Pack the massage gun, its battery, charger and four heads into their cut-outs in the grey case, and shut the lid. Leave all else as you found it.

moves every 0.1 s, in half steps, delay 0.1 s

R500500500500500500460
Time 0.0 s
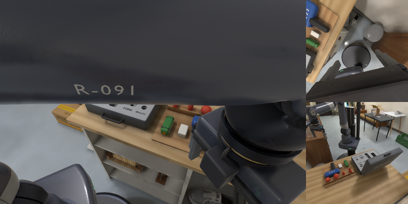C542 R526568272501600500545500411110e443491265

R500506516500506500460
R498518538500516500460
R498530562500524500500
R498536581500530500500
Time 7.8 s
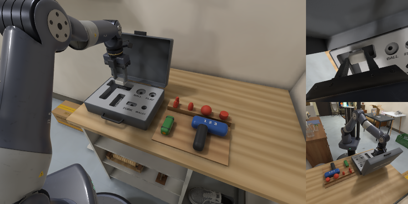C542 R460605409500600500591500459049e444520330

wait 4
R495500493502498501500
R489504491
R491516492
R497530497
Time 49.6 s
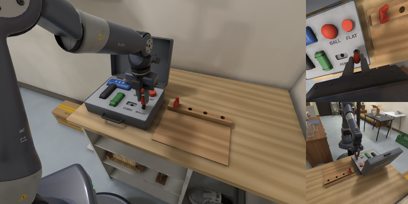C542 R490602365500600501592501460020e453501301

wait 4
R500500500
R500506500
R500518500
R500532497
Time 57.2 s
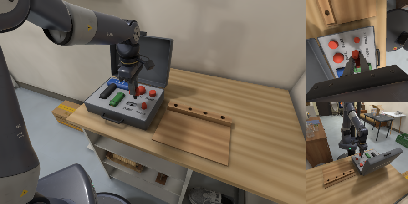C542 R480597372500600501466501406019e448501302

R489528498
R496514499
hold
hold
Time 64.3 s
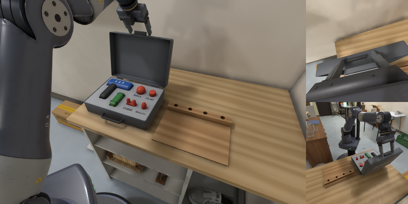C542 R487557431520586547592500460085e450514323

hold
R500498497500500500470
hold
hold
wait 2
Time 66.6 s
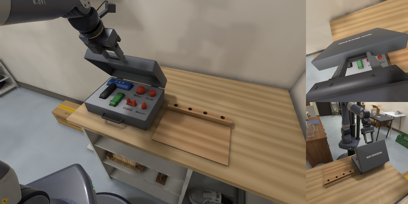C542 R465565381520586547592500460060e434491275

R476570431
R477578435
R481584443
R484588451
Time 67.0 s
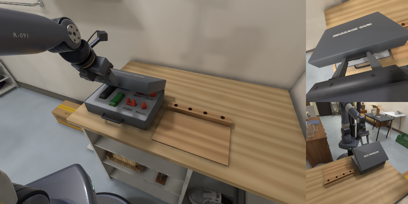C542 R459581367520586547592500460060e432491266

R489586461
R493578472
R496566480
R499550486
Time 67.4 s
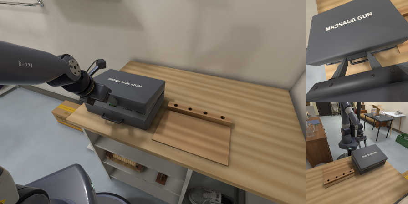C542 R456598360520586548592500460060e433491270

R501538490
R501532493
R502522494
R504510495
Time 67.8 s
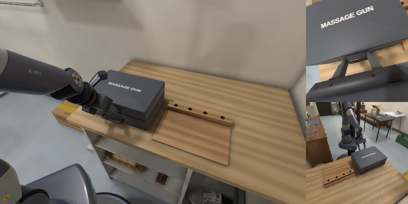C542 R455606359520586547592500460060e434491276

hold
hold
R503500497500502500540
R503500497500502500540
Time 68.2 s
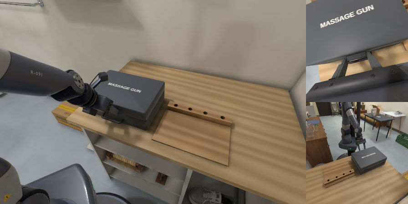C542 R455607359520586547592501461060e434492277

R503500497500502500540
R501498498500500500540
R501498498500500500532
hold
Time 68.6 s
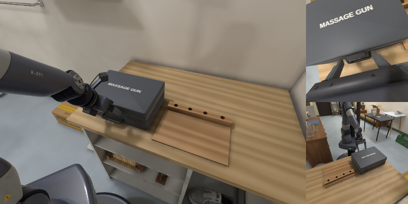C542 R456607358520586547592501460091e434492277

R500500500
R500500500
hold
hold
R500496497
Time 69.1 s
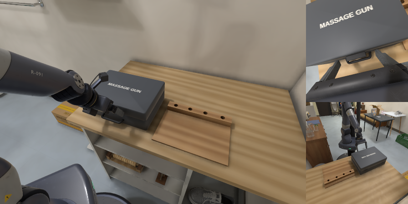C542 R455607358520586547592501460110e434492278

R495480488
R491460476
R488440465
R484428457
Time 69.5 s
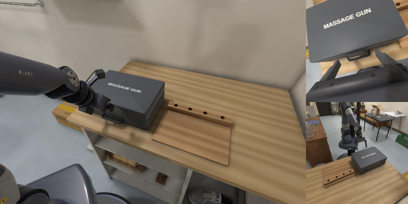C542 R454601355520586547592501460110e433491271

R482426457
R485428460
R490444470
R492462479
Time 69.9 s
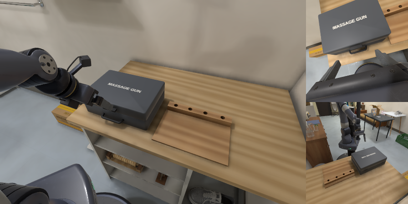C542 R450585346520586548592501460110e429492248

R495482490
hold
hold
hold
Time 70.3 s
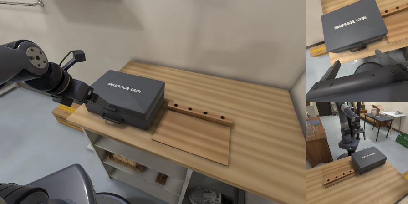C542 R449582345520586547592501460110e429493242

hold
R503500500
R503500503
R502500501
hold
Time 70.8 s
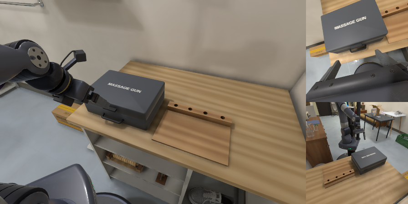C542 R450582345520586547592501460110e429493243

hold
hold
hold
hold
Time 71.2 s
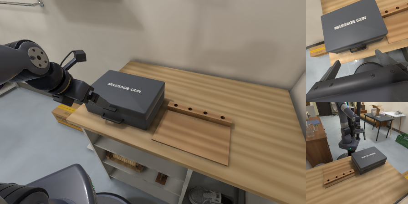C542 R450582345520586547592501460110e429493243

hold
hold
hold
hold
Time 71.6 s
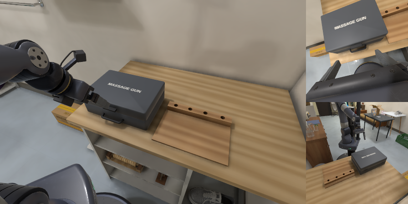C542 R450582345520586547592501460110e429493243

done
